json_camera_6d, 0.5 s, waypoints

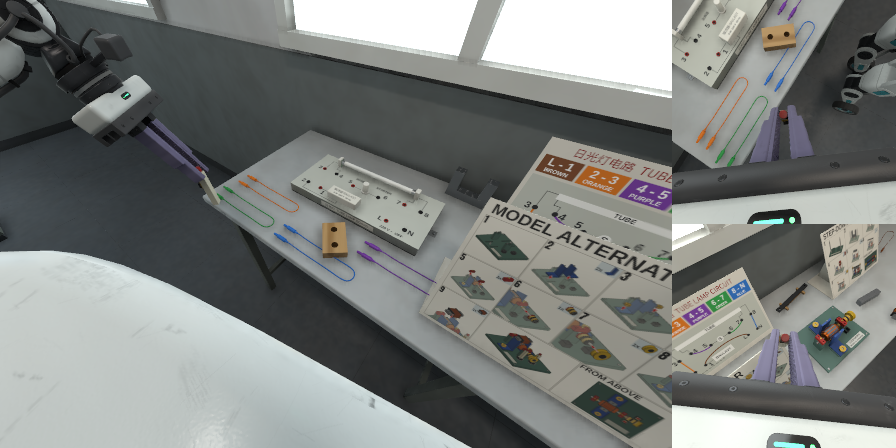R 561 82 130, 71 26 66, 15 86 -50, 15. L -286 -107 464, 42 57 71, 5 76 -64, 13. Base. Head 25 50. Camera 550, 0 -64 -77
{"right": {"position": [0.561, 0.082, 0.130], "rotation": [0.692, -0.447, -0.567, 0.146, 0.856, -0.496], "gripper": 0.015}, "left": {"position": [-0.286, -0.107, 0.464], "rotation": [0.904, -0.312, -0.292, 0.054, 0.762, -0.645], "gripper": 0.013}, "base": [0.000, 0.000, 0.000], "head": [0.436, 0.872]}

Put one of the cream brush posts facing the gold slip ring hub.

{"right": {"position": [0.673, 0.181, 0.117], "rotation": [0.744, -0.239, -0.624, -0.172, 0.833, -0.525], "gripper": 0.000}, "left": {"position": [-0.286, -0.107, 0.464], "rotation": [0.905, -0.311, -0.291, 0.055, 0.763, -0.644], "gripper": 0.000}, "base": [0.000, 0.000, 0.000], "head": [0.435, 0.872]}
